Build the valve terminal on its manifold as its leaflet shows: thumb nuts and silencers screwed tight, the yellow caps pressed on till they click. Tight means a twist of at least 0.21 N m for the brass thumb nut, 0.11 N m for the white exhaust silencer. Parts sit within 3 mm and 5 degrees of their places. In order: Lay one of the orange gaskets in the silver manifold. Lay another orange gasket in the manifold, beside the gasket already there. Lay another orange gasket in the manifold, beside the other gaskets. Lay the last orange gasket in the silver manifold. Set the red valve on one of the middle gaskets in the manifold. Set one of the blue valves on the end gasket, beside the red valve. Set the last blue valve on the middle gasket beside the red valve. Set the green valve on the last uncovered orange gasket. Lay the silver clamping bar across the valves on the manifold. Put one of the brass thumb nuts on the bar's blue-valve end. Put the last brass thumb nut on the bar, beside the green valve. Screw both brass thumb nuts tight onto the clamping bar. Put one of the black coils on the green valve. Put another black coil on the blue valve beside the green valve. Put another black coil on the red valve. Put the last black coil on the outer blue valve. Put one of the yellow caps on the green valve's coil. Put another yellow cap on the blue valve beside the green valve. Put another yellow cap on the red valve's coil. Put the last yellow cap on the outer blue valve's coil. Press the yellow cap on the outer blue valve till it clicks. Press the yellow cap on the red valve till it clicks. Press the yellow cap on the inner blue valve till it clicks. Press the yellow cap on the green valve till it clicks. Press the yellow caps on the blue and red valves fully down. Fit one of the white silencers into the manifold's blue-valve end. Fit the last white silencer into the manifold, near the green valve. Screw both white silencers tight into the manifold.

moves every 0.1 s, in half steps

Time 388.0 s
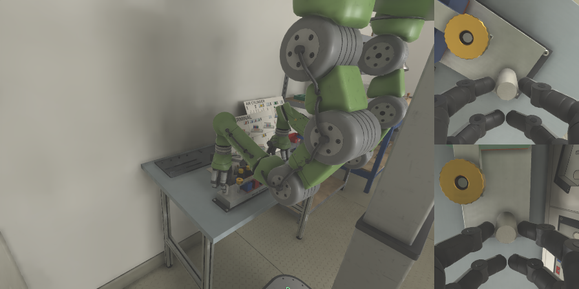C523 R579622476500600500428501570023t519480647i518519647m482509643r482491643e631580423 L512622425500600500478500403023t519519647i518480646m482491643r482508643e553574362

R486498507499388502500m500509502r500490502 L500498482499388502500t500503500i500498500m500497500
R485500506502386501500t500499500m500510503r500490503 L502500481498388499500i500500501m500493502r500508502
R484500500502386501500m500507502r500492502 L507500482500386500500m500493502r500509503
R484498497500386500500m500505501 L511498483500386500500m500492503r500509503
R484498494500386500500r500497501e496482505 L514498486500386500500r500506502e505508494
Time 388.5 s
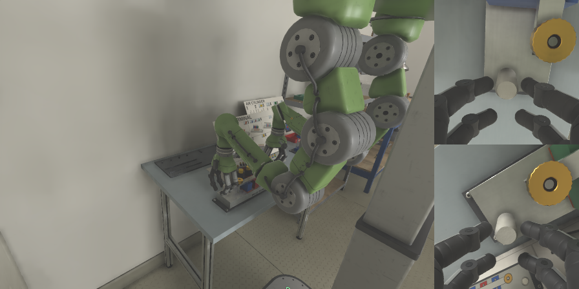C523 R574622477500600500405500469027t519479647i518522647m482520646r482480646e629578426 L513622420500600500576500435026t519521647i518479647m482482645r482518645e555577359

R488498493502394501500e500488500 L515500489500394500500i500499500e507504488
R494498495502436501500 L509500495500436500500i500499500m500498501r500502501
R498498496500478500500 L505500497500478500500r500502501
hold
R501500498 Lm500499500
Rt500504499i500496499m500498500r500502500 Lt500497500i500504500m500503500r500497500
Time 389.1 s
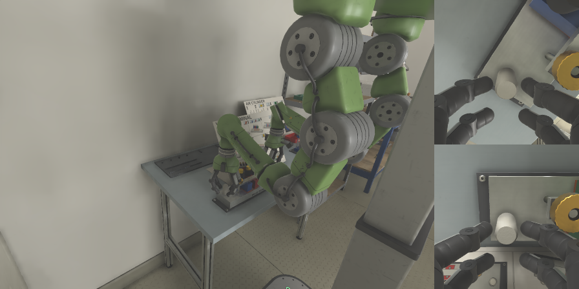C523 R573622476500600500425500434027t519479647i518522647m482521646r482479646e628576426 L515622419500600500595500469027t519522647i518478647m482479647r482521647e556578357

Rt500506499i500494499m500496500r500505500 Lt500495500i500506500m500505500r500495500
R500498500500502500500 Lt500495500r500495500
Rt500504500i500495500m500496500r500505500 L500498500500502500500i500502500m500502500r500498500
R501500498500502500500t499500500i500499500m500499500r500501500 Lt500492497i500513495m500512496r500488496
R503500500502504501500t500513495i500482493m500483494r500517493 L500498500500504500500t500482492i500527487m500525488r500475488
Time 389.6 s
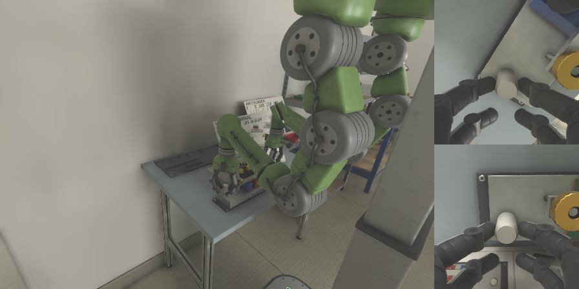C523 R573622477500600500424500435019t518483647i518518647m482517646r482484646e628576426 L515622419500600500595500469019t519517647i518483647m482485646r482515646e556578358

R503500500502514501500t500524488i500466482m500469483r500532482 L498500499500514500500t500477488i500534481m500531482r500469482
R509498502500552500500t500528485i500461477m500465479r500535478 L495498503500552500500t500479490i500530484m500520489r500480489
R513498506500592500500t500524487i500466480m500478487r500521487 L489498507500592500500t500480491i500529486m500517492r500483492
R517498504500610500500t500523489i500468483m500481490r500519490 L490498510500610500500t500481492i500528487m500515493r500485493
R518498500500612500500t500521490i500470485m500483491r500517491 L491498514502614501500i500527488r500486493
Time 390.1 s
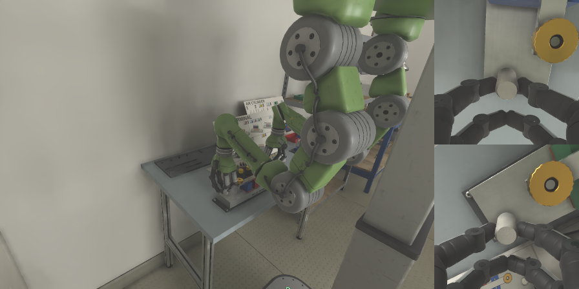C523 R576622478500600500401500490015t518485646i518516646m482506642r482496641e629578426 L512622421500600499560499420015t519516646i518484646m482495643r482505643e555576360

R518498497500614500500t500520491i500471486m500484492r500515492 L496498515502614501500t499483492i500525488m500513493r500487493
R518498494500614500500t500519492i500473487m500485493r500514493 L499498514500612500500t499484494i500523490m500511495r500489495
R516498490500614500500i500474488m500486494r500513494 L503498515500612500500t500485494i500521491m500509496r500491496
R513498487500612500500t500518493i500475489m500487494r500512494e505506494 L506498515500614500500t500486495i500520492m500508497r500492497e495482506
R510498485500612500500t500517493i500477490m500489495r500511495e509508492 L510498513500614500500t500487495i500518493m500507497r500493497e496482505
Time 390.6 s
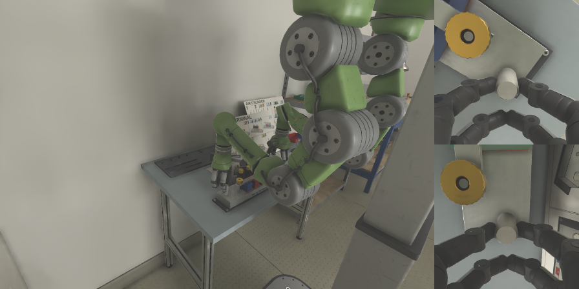C523 R580622476500600500444500583016t518484646i518516646m482506643r482495642e632580423 L512622426500600500458500409016t519516646i518484647m482494643r482506643e553573362

R507498485500606500500t500516494i500479491m500491496r500510496e509506492 L512498510500606500500t500489496i500517494m500505498r500495498e499488502
R505498491500566500500t500514494i500481492m500493496r500507496 L509498505500564500500t500490496i500515494m500503498r500497498e500494500
R503498497500522500500t500513495i499483493m500494497r500506497 L504498501500522500500t500492497i500513495m500501499r500499499e500498500
Rt500512495i499485494m500496498r500504498 L501498498t500493497i500511496m500500499r500500499
Rt500511496i499486495m500497499r500503499 Lm500500501r500500501
